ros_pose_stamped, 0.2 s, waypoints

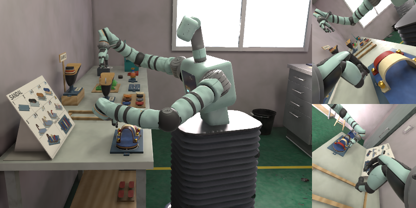R 528 -275 276, -9 4 -99, 46 89 0, 12, tips 15 22 90, 15 57 92, 5 37 62. L 516 57 58, -22 -29 -93, 18 93 -33, 0, tips 17 -37 67, 15 -38 104, 5 -37 63. Base. Camera 684 1435 548, -24 -93 -27, -97 25 1
right_pose: {position: {x: 0.5280, y: -0.2748, z: 0.2761}, orientation: {x: -0.236, y: -0.970, z: -0.010, w: 0.051}}
right_gripper: {position: 0.0116}
right_thumb: {thumb_x: 0.0145, thumb_y: 0.0224, thumb_z: 0.0900}
right_index: {index_x: 0.0146, index_y: 0.0567, index_z: 0.0918}
right_middle: {middle_x: 0.0054, middle_y: 0.0365, middle_z: 0.0622}
left_pose: {position: {x: 0.5157, y: 0.0574, z: 0.0579}, orientation: {x: -0.105, y: -0.977, z: 0.160, w: 0.095}}
left_gripper: {position: 0.0000}
left_thumb: {thumb_x: 0.0174, thumb_y: -0.0372, thumb_z: 0.0673}
left_index: {index_x: 0.0148, index_y: -0.0379, index_z: 0.1038}
left_middle: {middle_x: 0.0051, middle_y: -0.0368, middle_z: 0.0625}
base: {forward: 0.0000, left: 0.0000, turn_left: 0.000}

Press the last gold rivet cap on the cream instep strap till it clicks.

right_pose: {position: {x: 0.5258, y: -0.2754, z: 0.2767}, orientation: {x: -0.236, y: -0.970, z: -0.010, w: 0.050}}
right_gripper: {position: 0.0121}
right_thumb: {thumb_x: 0.0146, thumb_y: 0.0224, thumb_z: 0.0900}
right_index: {index_x: 0.0148, index_y: 0.0569, index_z: 0.0912}
right_middle: {middle_x: 0.0054, middle_y: 0.0366, middle_z: 0.0619}
left_pose: {position: {x: 0.5197, y: 0.0834, z: 0.0656}, orientation: {x: -0.106, y: -0.977, z: 0.158, w: 0.093}}
left_thumb: {thumb_x: 0.0177, thumb_y: -0.0376, thumb_z: 0.0676}
left_index: {index_x: 0.0148, index_y: -0.0391, index_z: 0.1039}
left_middle: {middle_x: 0.0052, middle_y: -0.0369, middle_z: 0.0628}
